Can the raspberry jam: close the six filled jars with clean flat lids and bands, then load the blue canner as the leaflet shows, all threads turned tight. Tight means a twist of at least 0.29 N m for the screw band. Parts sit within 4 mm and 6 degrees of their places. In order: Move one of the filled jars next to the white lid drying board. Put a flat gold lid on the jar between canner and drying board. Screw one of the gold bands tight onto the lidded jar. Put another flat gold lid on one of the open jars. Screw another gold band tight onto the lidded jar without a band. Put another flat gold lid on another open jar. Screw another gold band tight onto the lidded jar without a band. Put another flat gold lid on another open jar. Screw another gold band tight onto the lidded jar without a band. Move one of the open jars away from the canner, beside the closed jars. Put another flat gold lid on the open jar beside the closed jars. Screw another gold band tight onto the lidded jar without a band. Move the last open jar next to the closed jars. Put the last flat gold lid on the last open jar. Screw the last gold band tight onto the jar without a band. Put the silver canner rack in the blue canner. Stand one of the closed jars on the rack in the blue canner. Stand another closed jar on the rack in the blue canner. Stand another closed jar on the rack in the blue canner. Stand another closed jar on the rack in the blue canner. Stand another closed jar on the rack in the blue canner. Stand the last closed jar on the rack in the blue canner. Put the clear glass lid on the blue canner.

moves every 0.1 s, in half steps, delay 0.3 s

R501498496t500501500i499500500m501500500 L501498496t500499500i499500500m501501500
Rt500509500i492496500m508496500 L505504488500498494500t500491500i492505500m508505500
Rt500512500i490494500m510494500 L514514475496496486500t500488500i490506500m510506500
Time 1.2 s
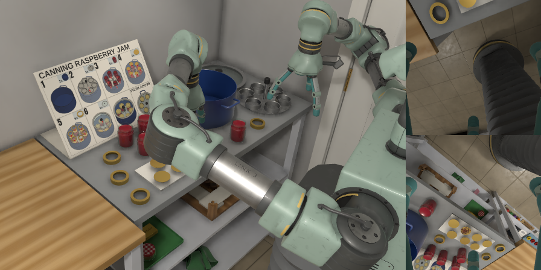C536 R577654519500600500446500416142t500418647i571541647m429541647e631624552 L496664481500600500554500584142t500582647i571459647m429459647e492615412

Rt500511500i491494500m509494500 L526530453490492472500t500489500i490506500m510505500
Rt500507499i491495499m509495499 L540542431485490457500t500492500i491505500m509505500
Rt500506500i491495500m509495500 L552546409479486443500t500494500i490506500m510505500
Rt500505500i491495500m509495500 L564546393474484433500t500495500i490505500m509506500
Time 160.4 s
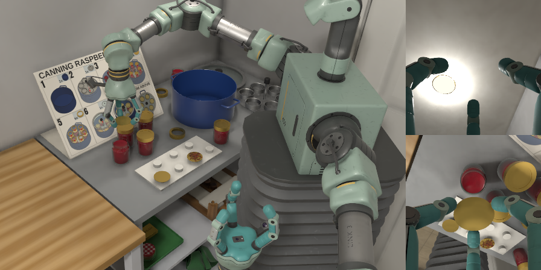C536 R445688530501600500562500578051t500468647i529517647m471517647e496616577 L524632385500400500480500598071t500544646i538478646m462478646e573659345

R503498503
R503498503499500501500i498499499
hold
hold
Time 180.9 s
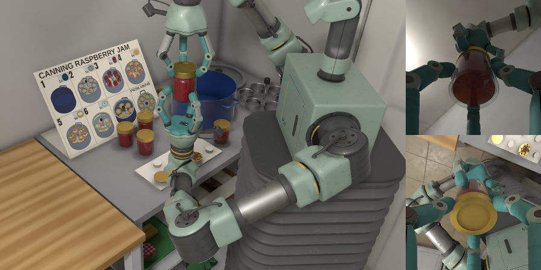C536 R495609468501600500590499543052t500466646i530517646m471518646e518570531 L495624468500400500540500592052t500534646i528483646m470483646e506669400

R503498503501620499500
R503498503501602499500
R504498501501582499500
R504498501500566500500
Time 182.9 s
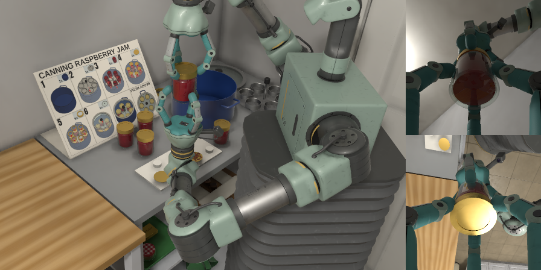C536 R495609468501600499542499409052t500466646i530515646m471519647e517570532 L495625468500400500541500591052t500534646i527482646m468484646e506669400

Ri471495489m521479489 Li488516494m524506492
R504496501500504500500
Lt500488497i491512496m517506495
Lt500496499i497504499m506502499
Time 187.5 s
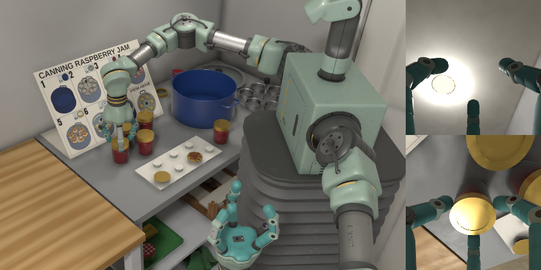C536 R443710530500600499596500471060t500463646i532518646m467520647e493631577 L524632385500400500481500598072t500544646i538478646m462478646e573659345

hold
hold
R503476503
R503452503t500498500i501501500
R503418503
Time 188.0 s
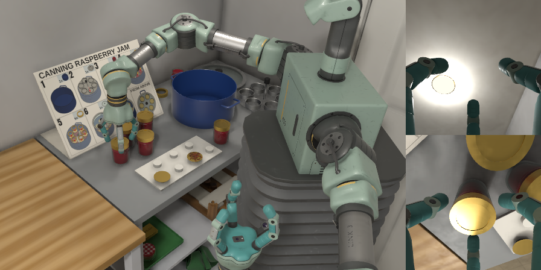C536 R443710530500600499596500471071t500457646i537522646m462522647e493631577 L524632385500400500481500598072t500544646i538478646m462478646e573659345

R503400505500502500500
R510398528500508500500
R519410557500516500500
R529428596499526501500
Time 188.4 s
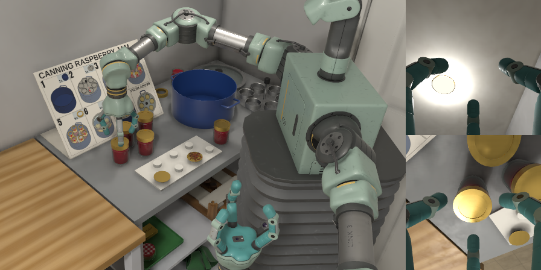C536 R443698530500600499596500471073t500455646i538522646m462522647e494624578 L524632385500400500481500598072t500544646i538478646m462478646e573659345

R538444625499534501500
R543460646499540501500
R546470652497546503500
R548478653497550503500
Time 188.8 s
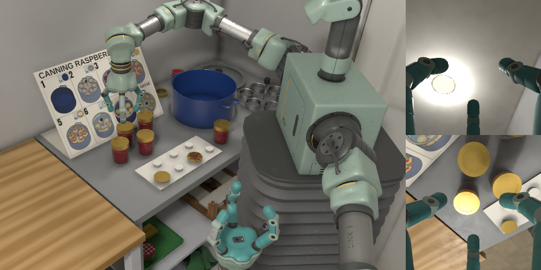C536 R446686541499600499592501461073t500455646i538522646m462522647e499618585 L524632384500400500481500598072t500544646i538478646m462478646e573659345

R548484653497554503500
R548490653499556501500
R548496653499558501500e586518569
R546498652500558503500
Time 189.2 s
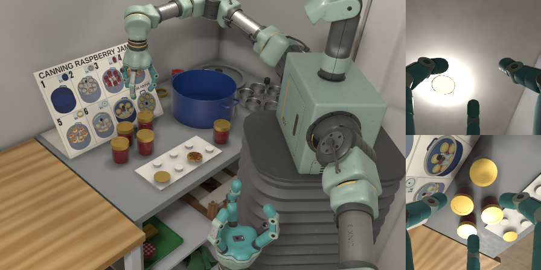C536 R455680572496600498574501433073t500455646i538522646m462522647e519617609 L524632385500400501481501598072t500544646i538478646m462478646e573659345

R546502652499560504500
R548506650502560504500
R548510650502558504500
R548514650502556504500
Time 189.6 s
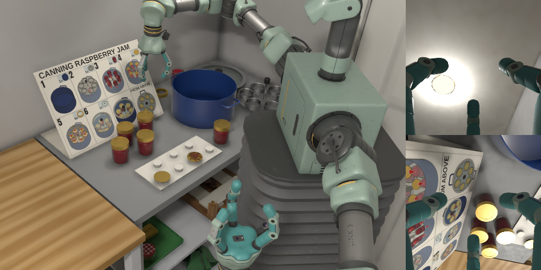C536 R462680597494600498549501413073t500455646i538522646m462522647e531620619 L524632385500400501481501598072t500544646i538478646m462478646e573659345

R548518650502554504500
R546522649502552504500
R545528648503550503500
R544540642503544503500
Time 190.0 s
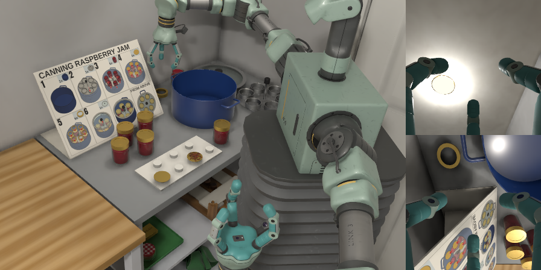C536 R471682624491600501514502401073t500455646i538522646m462522647e545627627 L524632385500400501481501598072t500544646i538478646m462478646e573659345

R541550634503538503500
R534560606503530503500
R524562572501522501500
R515558537501512501500
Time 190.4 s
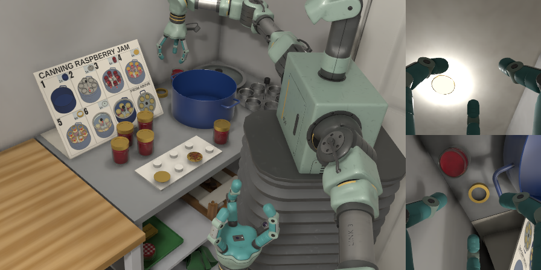C536 R480690654490599504481502402073t500455646i538522646m462522647e553633630 L524632385500400501481501598072t500544646i538478646m462478646e573659345

R506546514501506501500
R503526500
hold
R503498497
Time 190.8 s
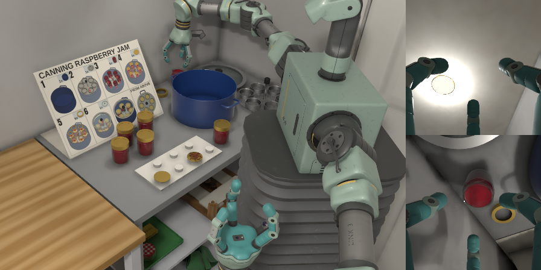C536 R483701664490599506471503404073t500455646i538522646m462522647e552636630 L524632385500400501481501598072t500544646i538478646m462478646e573659345

hold
hold
hold
hold
R501496496
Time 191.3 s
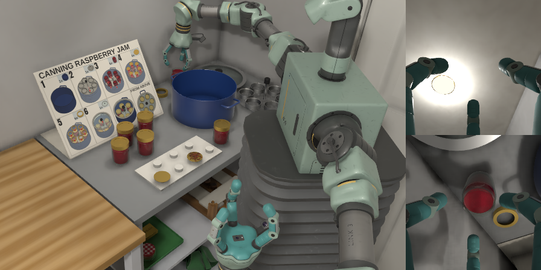C536 R483703664490599506471503404073t500455646i538522646m462522647e552636630 L524632385500400501481501598072t500544646i538478646m462478646e573659345

hold
R501494496
hold
R503496497
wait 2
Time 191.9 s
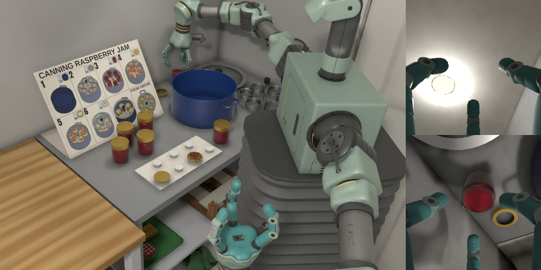C536 R482703663490599506471503404073t500455646i538522646m462522647e552636630 L524632385500400501481501598072t500544646i538478646m462478646e573659345

R504508498
R505520497
R507542495
R505556494
R505556494
R504544496
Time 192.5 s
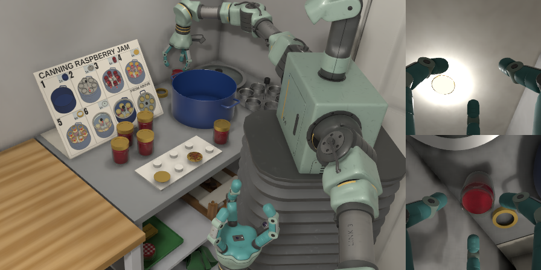C536 R483705663490599506471503404073t500455646i538522646m462522647e552637630 L524632385500400501481501598072t500544646i538478646m462478646e573659345

R503530497
R501520499
R503512500
R503506500m501500500
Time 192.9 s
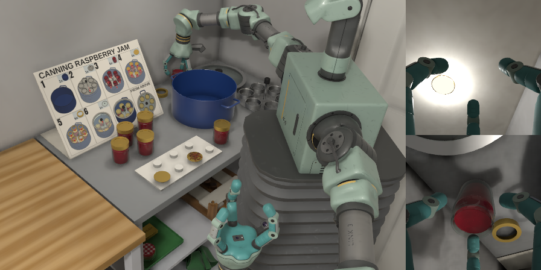C536 R483715663490599506471503404073t500455646i538522646m462522647e551639629 L524632385500400501481501598072t500544646i538478646m462478646e573659345

Rt500504500i495497499m505497499
R503498497500498500500t500503500i497498500m503498500
Rt500505500i496497500m504497500
R503496497500500500500t500504500i497498500m504498500
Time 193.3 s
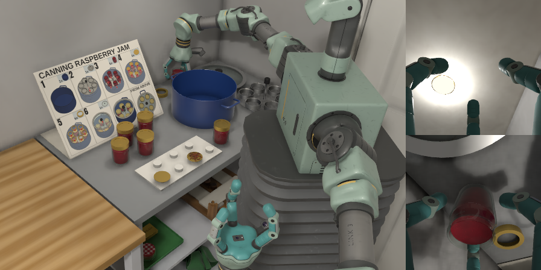C536 R483718663490599506471503404073t500455646i538522646m462522647e550640629 L524632385500400501481501598072t500544646i538478646m462478646e573659345

Rt500505500i496498500m504498500
Rt500504500i496498500m504498500
Rt500504500m499500500
Rt500504500i497498500m499500500
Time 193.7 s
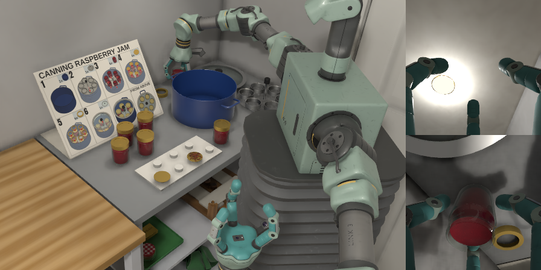C536 R483718663490599506472503404062t500460646i534520646m467519646e550640629 L524632385500400501481501598072t500544646i538478646m462478646e573659345

Rt500504500i497498500
Rt500499500i497498500
Rt500503499i496498499m505497499
R501494499t500510497i489493496m513493496
R501482499t500516495i483489493m520489493
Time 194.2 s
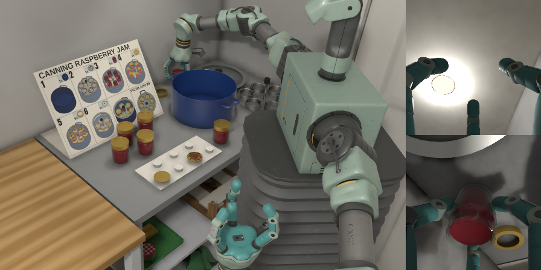C536 R483718663490599506471503404055t500465646i529517646m468518647e550640629 L524632385500400501481501598072t500544646i538478646m462478646e573659345

R501464499t500516495i482489493m519489493
R501436499
R503414497
R503394497
R503386494
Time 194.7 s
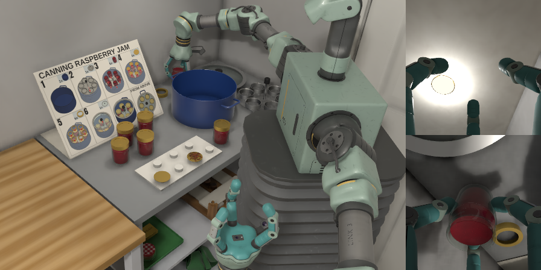C536 R483715663490599506471503404052t500467646i529516646m470518646e551639629 L524632385500400501481501598072t500544646i538478646m462478646e573659345

R502388477
R500400455501498499500
R499416429501496499500
R501432409500496500500
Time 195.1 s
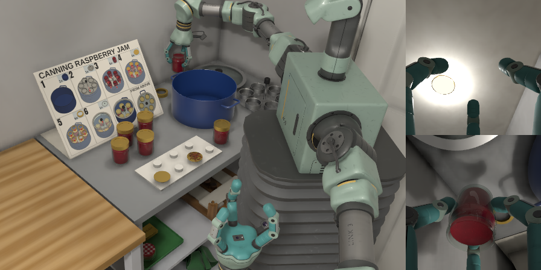C536 R483695662490599506471503404051t500467646i528516646m470518646e554636630 L524632385500400501481501598072t500544646i538478646m462478646e573659345

R500448395500496500500
R501460388500494500500
R500470387500494500500
R501476385500494500500
